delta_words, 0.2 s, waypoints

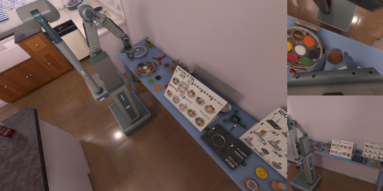R -289 881 1081, -1 100 1, -86 -1 52, 52. Base. Camera 993, -15 82 55, 98 18 0

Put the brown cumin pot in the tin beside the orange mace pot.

R right 33 near 45 ccw 2 close 10 B500500500
